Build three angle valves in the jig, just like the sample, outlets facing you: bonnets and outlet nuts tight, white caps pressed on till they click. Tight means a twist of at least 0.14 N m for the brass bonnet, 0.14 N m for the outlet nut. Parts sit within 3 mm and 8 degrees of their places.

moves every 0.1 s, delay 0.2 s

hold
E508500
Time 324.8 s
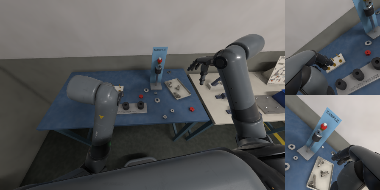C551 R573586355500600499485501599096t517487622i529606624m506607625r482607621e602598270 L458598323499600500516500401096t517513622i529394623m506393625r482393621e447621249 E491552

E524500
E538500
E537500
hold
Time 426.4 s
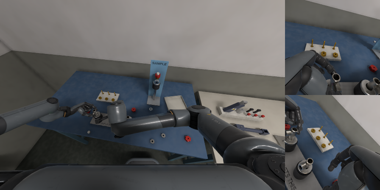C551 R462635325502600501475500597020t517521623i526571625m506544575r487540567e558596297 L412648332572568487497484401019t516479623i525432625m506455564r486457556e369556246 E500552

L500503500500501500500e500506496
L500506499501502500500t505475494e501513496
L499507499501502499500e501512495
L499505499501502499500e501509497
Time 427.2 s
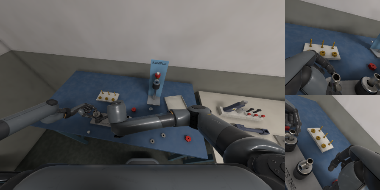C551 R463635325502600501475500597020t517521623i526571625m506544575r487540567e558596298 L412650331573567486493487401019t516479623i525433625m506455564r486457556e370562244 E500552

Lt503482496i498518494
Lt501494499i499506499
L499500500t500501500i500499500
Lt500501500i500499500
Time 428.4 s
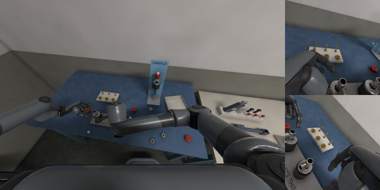C551 R462635325502600501475500597020t517521623i526571625m506544575r487540567e558596298 L405644333573567486494487401036t517489624i527419625m506456569r487459562e369560243 E500552

Lm500500503r500500502
hold
Lm500500501
hold
Lt500502500i500496500m500500504
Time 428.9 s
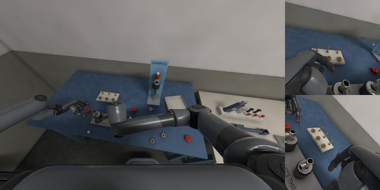C551 R462635325502600501475500597020t517521623i526571625m506544575r487540567e558596298 L403643333573567486493486401035t517489624i527418625m506456575r487460566e369559242 E500552

Lt500510501i501489501m500495522
Lt500518500i502482500m500472543
Lt501520498i502483498m500448543
Lt501515497i501488497m500448526
Li501493498m500462508
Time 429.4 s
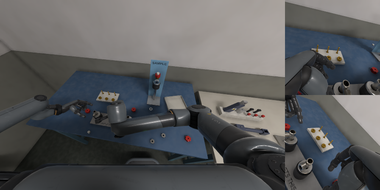C551 R462635325502600501475500597020t517521623i526571625m506544575r487540567e558596298 L403643333573567486493486401062t516502624i528403626m506443609r487460566e369559242 E500552

Lm500481501
Lt500501500
hold
hold
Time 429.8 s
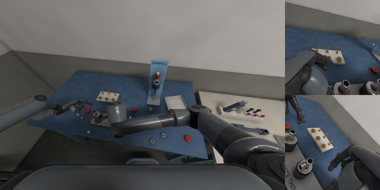C551 R462635325502600501475500597020t517521623i526571625m506544575r487540567e558596298 L403643333573567486493487401096t517513622i529394623m506394625r487460566e369559242 E500552

L500497510502501504500t500497501i500502501m500503500
L501494522504502509500t500492502i499508502m500509500
L501493532506504512500t500489501i499511501m500512499
L501494540507505515500t500490501i499512500m500511499
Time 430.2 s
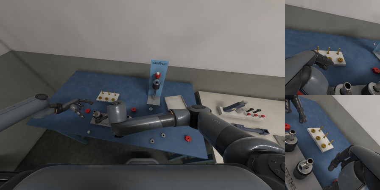C551 R463635325502600501475500597020t517521623i526571625m506544575r487540567e559596298 L403642336570571487493488401096t517512622i529395624m506394625r487460566e370559243 E500552

L501495547508506518500t500489500i499510499m500511500
L502496553509508521500t499488500i499511500m500512500
L501497555509508522500t500488500i499512500m500512500
L501498555509508522500t500488500i499512500m500512500
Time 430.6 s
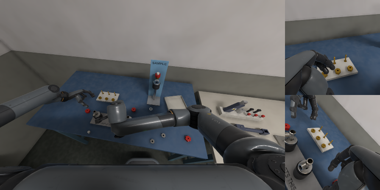C551 R462635325502600501475500597020t517521623i526571625m506544575r487540567e558596298 L402640355550586490486497401072t517498624i527410625m506409625r487460566e371561253 E500552

L502500554508509522500t500489500i499512500m500512500
L502502552507508522500t500490500i499512500m500512500e521512542
L502506545505507519500t500491500i500505500m500510500e522509537
L501510536504506515500t500491500i499506500m500505500
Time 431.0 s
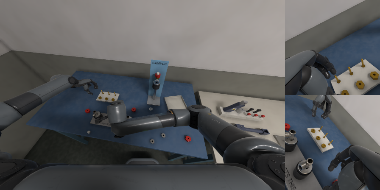C551 R462635325502600501475500597020t517521623i526571625m506544575r487540567e558596298 L402640379519598496473502404043t517484624i526425625m506424625r487460566e377568270 E500552

L500515522503504510500t500499500i500503500m500501500
L500516509t501489497i499509498m500506498r500500499
L499511501501500502500t500498500i500501500m500501500r500500501
Lt500491498i500504499m500504499r500500499
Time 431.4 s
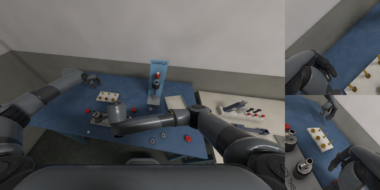C551 R462635325502600501475500597020t517521623i526571625m506544575r487540567e558596298 L401645392500600501465501406028t517476624i525432625m506431624r487460566e386572283 E500552

Lt499503501i500497501m500498501r500500501
hold
L501502500t500504501
L505507499
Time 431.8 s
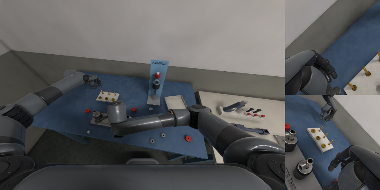C551 R462635325502600501475500597020t517521623i526571625m506544575r487540567e558596298 L401646393499600501466501406020t517471623i525435624m506434624r487460566e387574285 E500552

L509514498499500500500
L511520497
L511524498
L507522499
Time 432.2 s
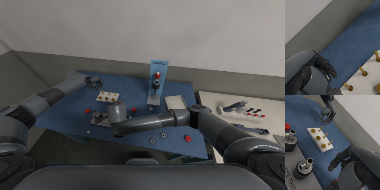C551 R462635325502600501475500597020t517521623i526571625m506544575r487540567e558596298 L404651392499600500465500406024t517474623i525433625m506433624r487460567e388575285 E500552

L503516499
L501508500
hold
hold
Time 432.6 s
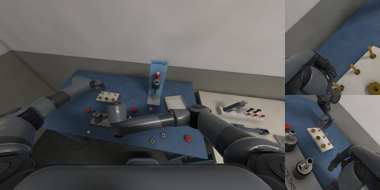C551 R462635325502600501475500597020t517521623i526571625m506544575r487540567e558596298 L406659391499600500465500406024t517474623i525433625m506433624r487460567e391580286 E500552

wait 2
L500501499t500497500i500503500m500503500
Lt500495500i500505500m500505500
Li499505500
Lt500496500i499506500m500505500
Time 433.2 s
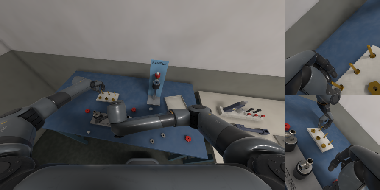C551 R462635325502600501475500597020t517521623i526571625m506544575r487540567e558596298 L406660391499600500466500406022t517472623i525434625m506434625r487460567e392580286 E500552

Lt500496500i499506500m500505500
Li499506500m500505500
Lt500496500i499506500m500505500
Lt500496500i499506500m500505500
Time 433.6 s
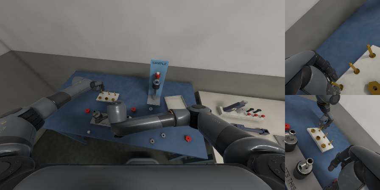C551 R462635325502600501475500597020t517521623i526571625m506544575r487540567e558596298 L406660391499600500466500406010t517467623i525442625m506440625r487460567e392580286 E500552

Lt500496500m500505500
Lt500496500m500505500
Lt500496500
Lt500499499i500503499m500501499r500500499
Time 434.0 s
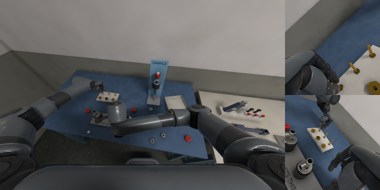C551 R462635325502600501475500597020t517521623i526571625m506544575r487540567e558596298 L406660391499600500466500406000t517463624i524448625m506446625r487460567e392580286 E500552

L500499500r500500498
L500491500
L500481499500501500500t500498500r500500498
L501471490501506499500
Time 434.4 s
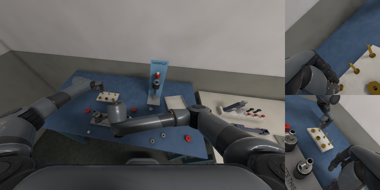C551 R462635325502600501475500597020t517521623i526571625m506544575r487540567e558596298 L406659391499600500465500406000t517463623i524449625m506447624r487460566e392580286 E500552

L502465479501513498500
L501464465503522497500
L502466454504530496500
L503472447505535496500e478478467
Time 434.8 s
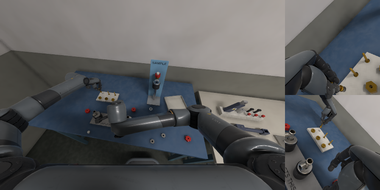C551 R462635325502600501475500597020t517521623i526571625m506544575r487540567e558596298 L407646385501600502453502412000t517463624i524449625m506447624r487460564e385574280 E500552

L505477445506537496500
L505481444507537497500
L505483444507537497500
L504483444508537498500
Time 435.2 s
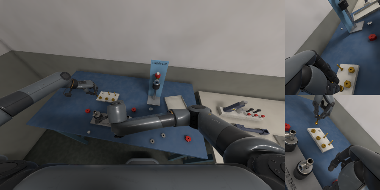C551 R463635325502600501475500597020t517521623i526571625m506544575r487540567e559596298 L409635363507599509416511447000t517463624i524449625m506447624r487460564e375565266 E500552

L504483445508536498500e493478479
L503487451507532499500
L503493461506526499500
L502507477503515499500
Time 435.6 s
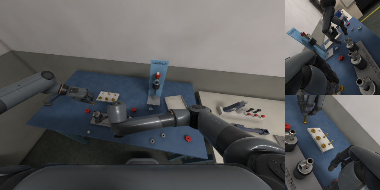C551 R463635325502600501475500597020t517521623i526571625m506544575r487540567e559596298 L410628339515598516401516500000t517463624i524449625m506447624r487460564e370557254 E500552

L500517492
L500514499
hold
hold
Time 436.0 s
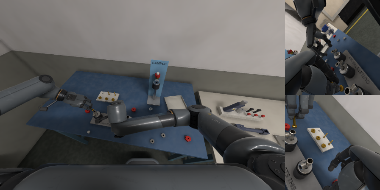C551 R462635325502600501475500597020t517521623i526571625m506544575r487540567e558596298 L411631331519597517403516518000t517463624i524449625m506447624r487460564e370555250 E500552

hold
hold
hold
L499500501
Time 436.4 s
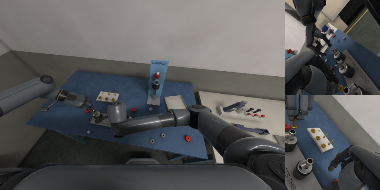C551 R462635325502600501475500597020t517521623i526571625m506544575r487540567e558596298 L411632331519597516403516518000t517463624i524449625m506447624r487460564e370556251 E500552

hold
hold
L500499499
hold
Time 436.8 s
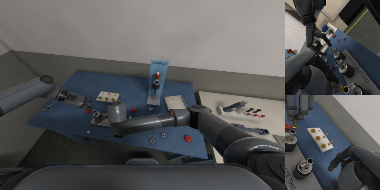C551 R463635325502600501475500597020t517521623i526571625m506544575r487540567e559596298 L411632331519597516403516518000t517463624i524449625m506447624r487460564e370556250 E500552

hold
L500503501
L500506501499501499500
L501506500498501498500
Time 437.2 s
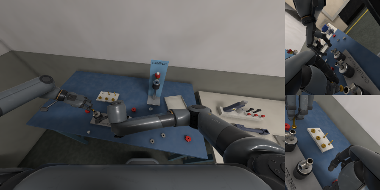C551 R462635325502600501475500597020t517521623i526571625m506544575r487540567e558596298 L411632331519597516403516518000t517463624i524449625m506447624r487460564e370555250 E500552

L501506500498501498500
L500505500
L500504500
hold
